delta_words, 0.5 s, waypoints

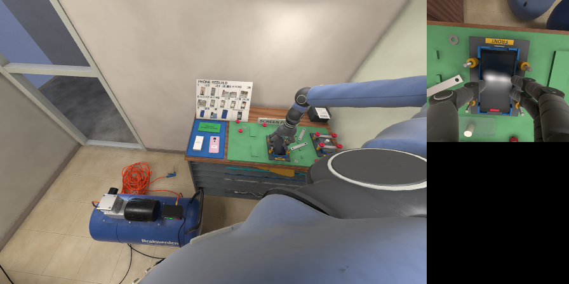R 421 817 614, 0 100 0, -100 0 10, 50, tips 0 -37 177, 15 36 178, -15 36 178. Base. Head -28 52. Camera 878, 0 79 61, 100 0 0

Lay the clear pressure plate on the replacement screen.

R up 8 away 1 ccw 1 open 4t500498500i500501500m500501500 B500500500 E500500
